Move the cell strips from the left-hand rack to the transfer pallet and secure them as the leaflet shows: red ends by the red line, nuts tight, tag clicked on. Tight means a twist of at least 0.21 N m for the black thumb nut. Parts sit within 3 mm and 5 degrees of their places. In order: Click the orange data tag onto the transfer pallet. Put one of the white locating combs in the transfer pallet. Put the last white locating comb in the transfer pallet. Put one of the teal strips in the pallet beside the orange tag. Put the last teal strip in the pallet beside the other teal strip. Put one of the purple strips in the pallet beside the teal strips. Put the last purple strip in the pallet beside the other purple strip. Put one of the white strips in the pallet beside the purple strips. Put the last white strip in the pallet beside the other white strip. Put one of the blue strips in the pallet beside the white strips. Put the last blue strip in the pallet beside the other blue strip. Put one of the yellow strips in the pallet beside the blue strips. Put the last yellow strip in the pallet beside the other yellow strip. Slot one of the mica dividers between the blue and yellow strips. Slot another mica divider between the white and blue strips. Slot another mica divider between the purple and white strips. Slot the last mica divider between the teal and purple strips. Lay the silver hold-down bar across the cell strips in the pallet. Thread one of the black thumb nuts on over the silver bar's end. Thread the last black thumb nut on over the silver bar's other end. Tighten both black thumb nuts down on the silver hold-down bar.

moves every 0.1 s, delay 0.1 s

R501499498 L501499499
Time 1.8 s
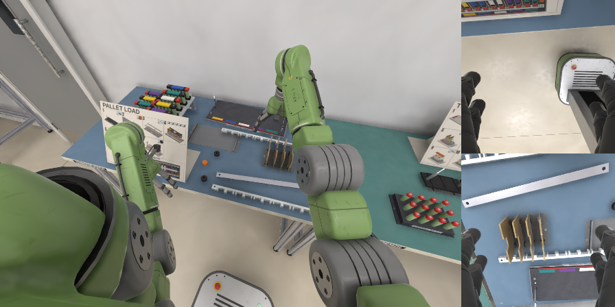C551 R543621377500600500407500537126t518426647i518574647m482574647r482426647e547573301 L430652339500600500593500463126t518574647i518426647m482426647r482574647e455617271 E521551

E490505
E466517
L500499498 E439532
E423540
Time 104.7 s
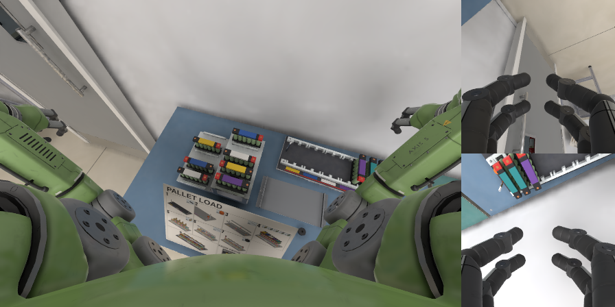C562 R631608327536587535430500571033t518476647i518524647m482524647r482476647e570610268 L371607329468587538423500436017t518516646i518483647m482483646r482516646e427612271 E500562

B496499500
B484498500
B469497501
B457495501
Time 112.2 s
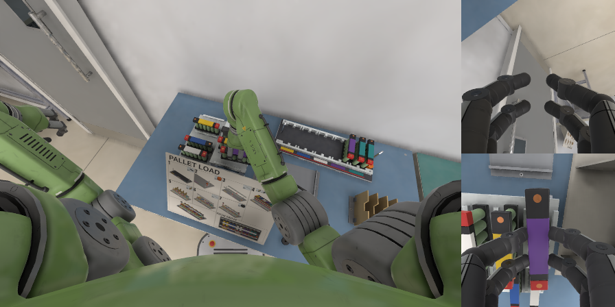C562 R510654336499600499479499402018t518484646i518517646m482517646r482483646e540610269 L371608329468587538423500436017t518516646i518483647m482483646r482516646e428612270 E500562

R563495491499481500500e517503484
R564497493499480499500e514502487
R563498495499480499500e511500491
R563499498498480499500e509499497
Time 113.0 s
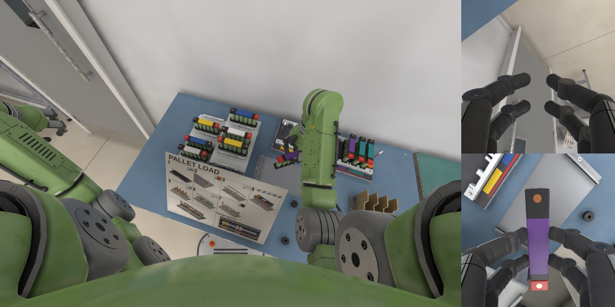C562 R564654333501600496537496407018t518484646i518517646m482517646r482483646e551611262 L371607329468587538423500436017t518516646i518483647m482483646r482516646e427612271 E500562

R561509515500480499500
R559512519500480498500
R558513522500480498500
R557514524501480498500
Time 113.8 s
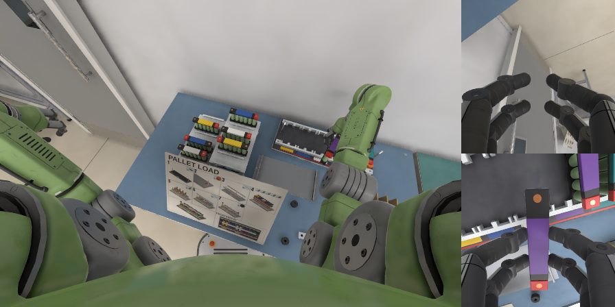C562 R613667352504600494582493444018t518484646i518517646m482517646r482483646e571608286 L371607329468587538423500436017t518516646i518483647m482483646r482516646e427612270 E500562

R543514526502485498500
R530513519502489498500
R517512511502493498500
R507506504
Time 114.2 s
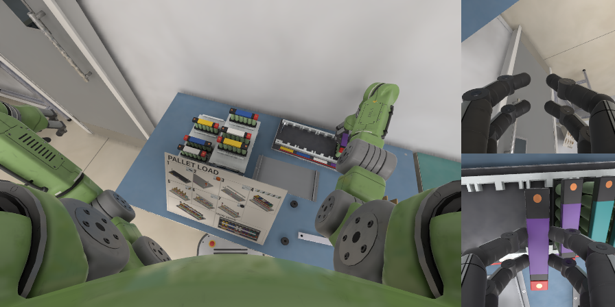C562 R628674361506600495591493459018t518484646i518517646m482517646r482483646e582603299 L371607329468587538423500436017t518516646i518483647m482483646r482516646e426612270 E500562

hold
hold
hold
R500498500
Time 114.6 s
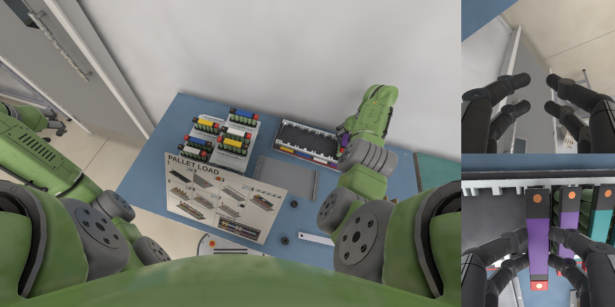C562 R630676362507600497592492462018t518484646i518517646m482517646r482483646e584603300 L371607329468587538423500436017t518516646i518483647m482483646r482516646e427612270 E500562

hold
R500499499
R499502499500499500500
R499503499
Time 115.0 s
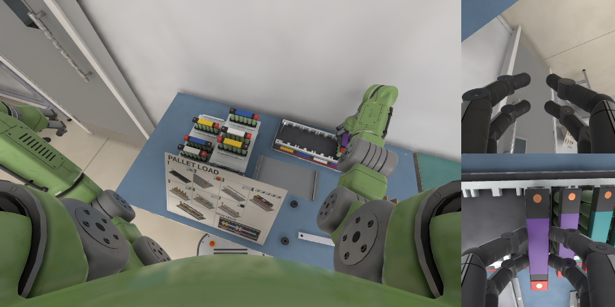C562 R630676362507600497592492462018t518484646i518517646m482517646r482483646e583603300 L371607329468587538423500436017t518516646i518483647m482483646r482516646e427612270 E500562

R499504499
R499504499501500499500
R499503499
R499503499500500500500
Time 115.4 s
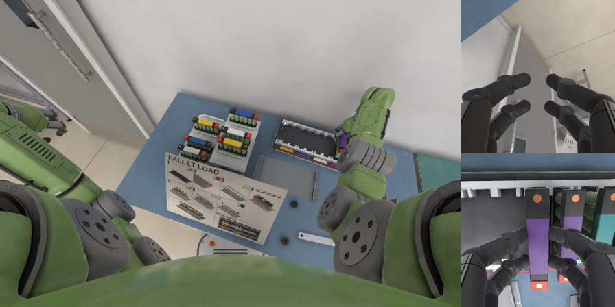C562 R630679363508600497592492463018t518484646i518517646m482517646r482483646e584604300 L371607329468587538423500436017t518516646i518483647m482483646r482516646e427612270 E500562

R500504499
R500504499
R500502499
hold
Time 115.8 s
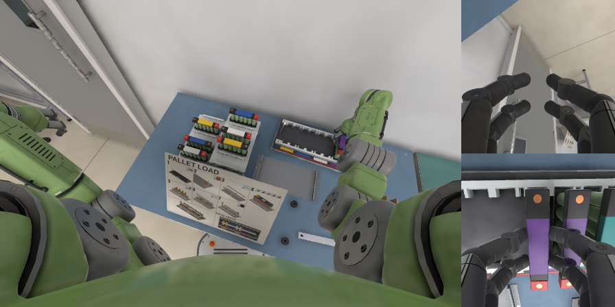C562 R630681363508600497592492463018t518484646i518517646m482517646r482483646e584604301 L371607329468587538423500436017t518516646i518483647m482483646r482516646e427612270 E500562

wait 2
R500501499t500514494i500479491m500480491r500520492
Rt500505498i500493498m500493498r500507498
Rt500499500i500501500m500501500r500499500
Rt500499500i500501500m500501500r500499500
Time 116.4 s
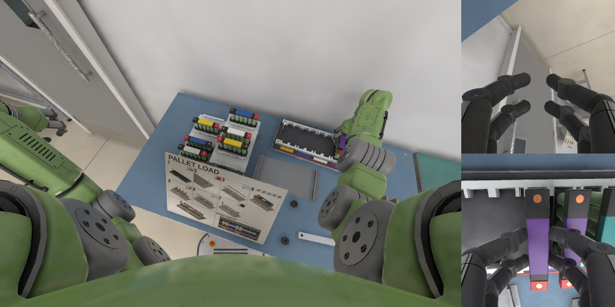C562 R630681363508600497592492463019t518483646i518518646m482518646r482483646e584604301 L371607329468587538423500436017t518516646i518483647m482483646r482516646e427612270 E500562

Rt500498500i500501500m500501500r500499500
Ri500501500m500501500r500499500
hold
R499500498m500501500
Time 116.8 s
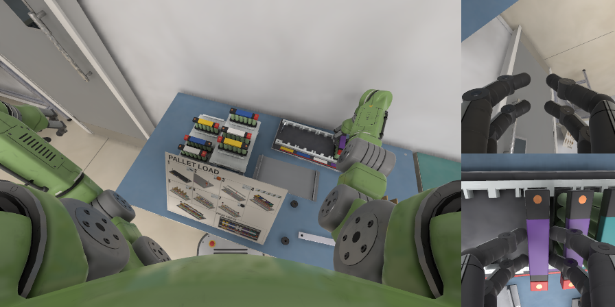C562 R630681363508600497592491463023t518481646i518520646m482519646r482481646e584604301 L371607329468587538423500436017t518516646i518483647m482483646r482516646e427612270 E500562

hold
Rm500501500
hold
hold
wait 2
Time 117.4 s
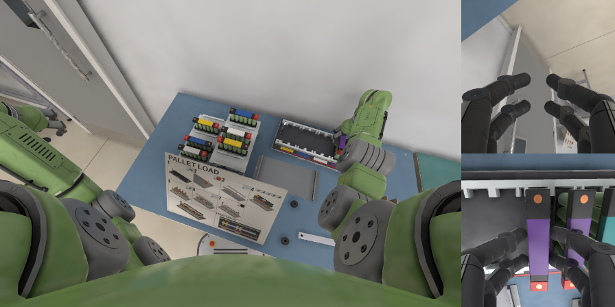C562 R630682363508600497592491463024t518480646i518520646m482520646r482480646e584604301 L371607329468587538423500436017t518516646i518483647m482483646r482516646e427612270 E500562

R499500498m500501500
Ri500501499
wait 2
R498485499
R494469499500502500500t500497500i500503501m500504501r500497500
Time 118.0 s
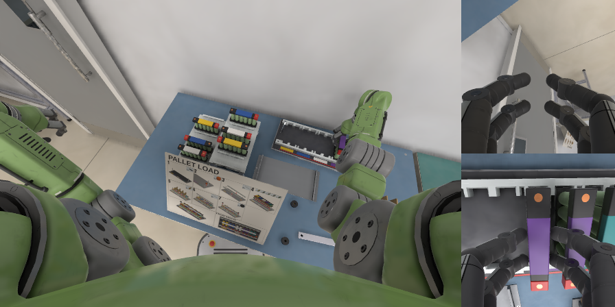C562 R630682362508600497592491463024t518480646i518521645m482520646r482480646e584605301 L371607329468587538423500436017t518516646i518483647m482483646r482516646e427612270 E500562

R481458499501507500500t500496500i500503501r500496500
R468455499500511501500t500496500r500496500
R455459499500515501500m500501500
R447464500500519501500
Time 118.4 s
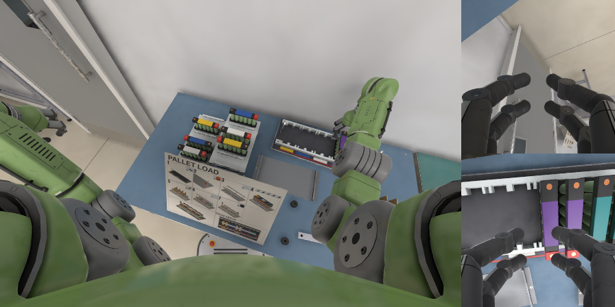C562 R622666362508600497589492455031t518477646i518524646m482524647r482477646e578602297 L371607329468587538423500436017t518516646i518483647m482483646r482516646e426612270 E500562

R444467499500520502500
R444468499500520502500
R444470499499520502500
R444471499500520502500
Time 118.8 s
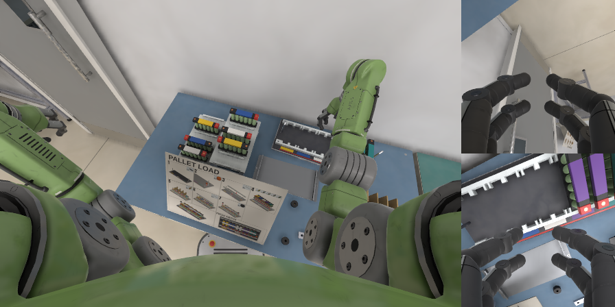C562 R599651363506600497572494431032t518476646i518524646m482524647r482476646e568601294 L371607329468587538423500436017t518516646i518483647m482483646r482516646e427612270 E500562

R443472499500521502500
R441474499500521502500e478484499 Le500501501
R440475499500521501500e478484499 Le499502501
R440477499500521501500
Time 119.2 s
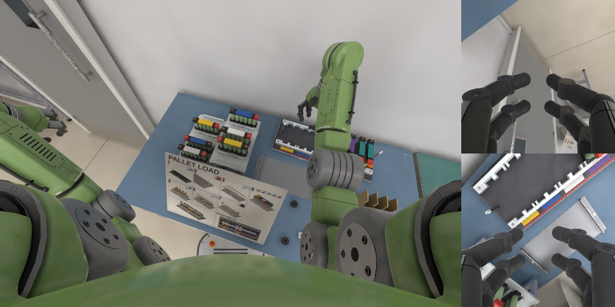C562 R578641363503600497551495414032t518476646i518524646m482524647r482476646e558597292 L371607329468587538423500436017t518516646i518483647m482483646r482516646e427612270 E500562

R440479499501522501500
R440480499501522501500
R439482499501521502500
R439484499501521502500
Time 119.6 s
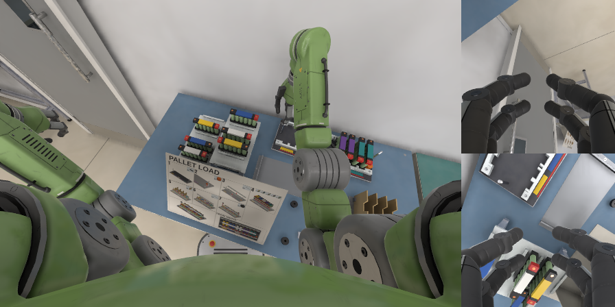C562 R548632363502600497518497402032t518476646i518524646m482524647r482476646e549594292 L371608329468587538423500436017t518516646i518483647m482483646r482516646e427613270 E500562

R438486498501522501500
R439489498501522501500
R444499498501520501500
R453510498501517501500
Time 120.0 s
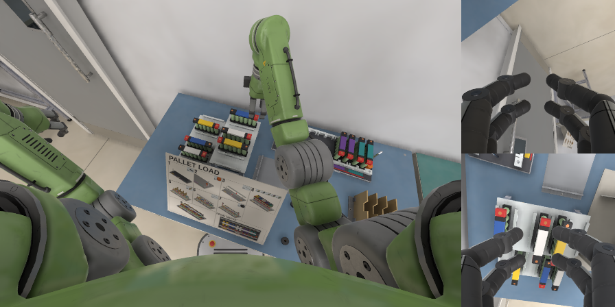C562 R521626364501600499485499401032t518476646i518524646m482524647r482476646e538590294 L371608329468587538423500436017t518516646i518483647m482483646r482516646e427613270 E500562

R471527499501511501500
R489540499
R500547499500501501500
R503546499
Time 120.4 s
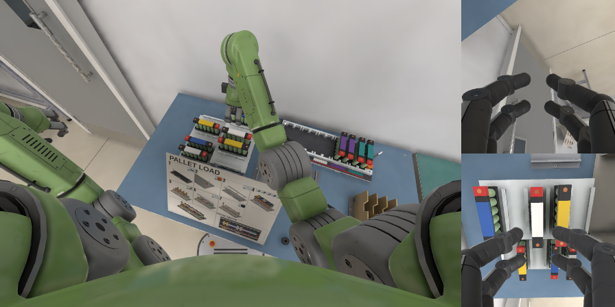C562 R507637364501600499468499405032t518476646i518524646m482524647r482476646e532600296 L371609329468587538423500436017t518516646i518483647m482483646r482516646e428613270 E500562

R503537499
R502527498501500500500
R501514498
hold
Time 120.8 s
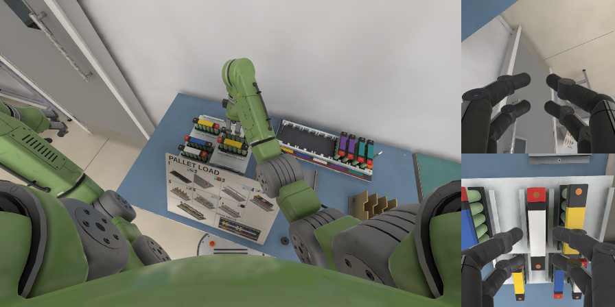C562 R507653363500600499468499405032t518476646i518524646m482524647r482476646e532613294 L371608329468587538423500436017t518516646i518483647m482483646r482516646e427613270 E500562

hold
hold
hold
hold
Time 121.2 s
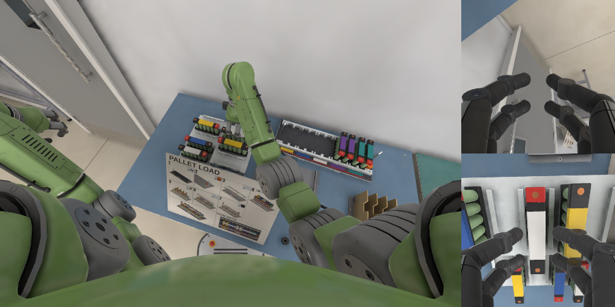C562 R507654364500600499468500405032t518476646i518524646m482524647r482476646e532614294 L371609329468587538423500436017t518516646i518483647m482483646r482516646e427613270 E500562

hold
R502499500
hold
hold
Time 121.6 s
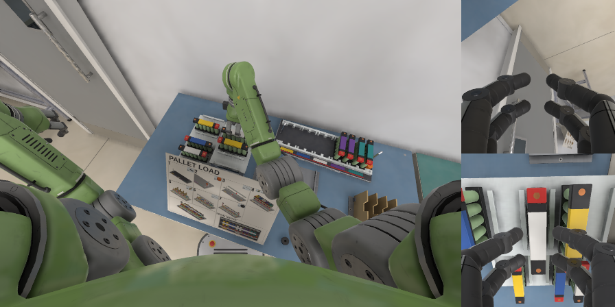C562 R507654364500600499468500405032t518476646i518524646m482524647r482476646e532614294 L371608329468587538423500436017t518516646i518483647m482483646r482516646e427613270 E500562

hold
R502507498
R502514498t500503500i500498500m500497500r500502500
R501515499t500505500i500496500m500495500r500504500
R501513499i500496500m500495500r500504500
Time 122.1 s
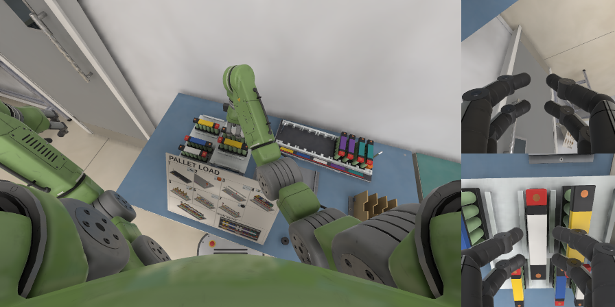C562 R507658364500600499468499405031t518476646i518524646m482524647r482476646e533615294 L371608329468587538423500436017t518516646i518483647m482483646r482516646e427613270 E500562

R501508499t500505500i500496500m500495500r500504500
Rt500505500i500496500m500495500r500504500
Rt501500500i500496500m500499500r500504500
Rt500501500i500499500m500498500r500501500
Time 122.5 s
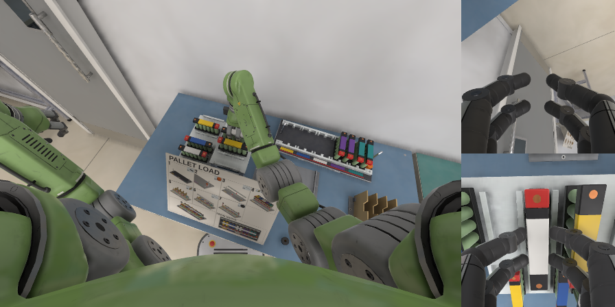C562 R507661364500600499468500405022t518481647i518520646m482519647r482480646e533617293 L371609329468587538423500436017t518516646i518483647m482483646r482516646e427613270 E500562

Rt500509497i500490497m500488496r500510497
Rt500517493i500480491m500478490r500520491
Rt500521491i500473487m500471486r500528487
Rr500526487
Rr500526488
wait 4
R501498499
hold
hold
R506486496501502500500
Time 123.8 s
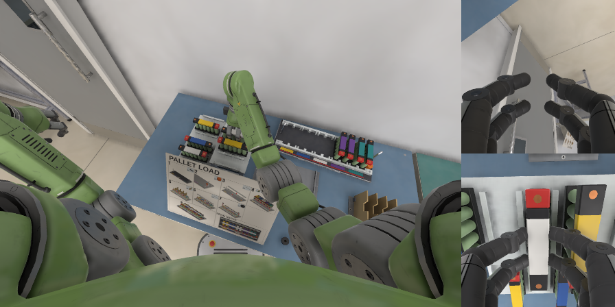C562 R507661364500600499468500405018t518484646i518517646m482517646r482483646e533617293 L371608329468587538423500436017t518516646i518483647m482483646r482516646e427613270 E500562

R514476493501506500500
R531479486500512500500e515490487
R547487480500518500500e522490477
R556492477500522500500e525492473
